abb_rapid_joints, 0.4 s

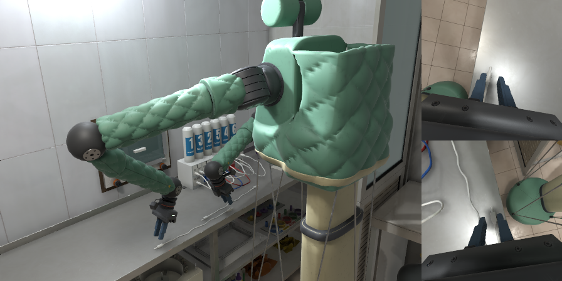R joints 58 11 -112 110 -123 101 17, 395 77 60, 2 -41 -91, -100 -5 0, 24. L joints 64 73 -122 126 -144 76 -12, 374 483 59, -2 40 -92, 100 6 0, 24. Torso joints 925. Base. Camera -764 1078 880, 75 -59 -31, -63 -78 -4
T_ROB_R: MoveAbsJ [58.3,10.5,-111.8,109.7,-122.9,100.9,16.9], vmax, fine, tool0;
T_ROB_R: g_MoveTo 23.8;
T_ROB_L: MoveAbsJ [64.2,73.2,-122.3,126.0,-144.1,76.3,-11.9], vmax, fine, tool0;
T_ROB_L: g_MoveTo 23.8;
Set_torso [925.0];
Set_base [0.0,0.0,0.0];

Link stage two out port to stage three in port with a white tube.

T_ROB_R: MoveAbsJ [56.6,9.8,-114.0,106.0,-125.3,98.1,14.8], vmax, fine, tool0;
T_ROB_L: MoveAbsJ [62.1,69.8,-123.9,122.0,-145.5,73.6,-8.7], vmax, fine, tool0;
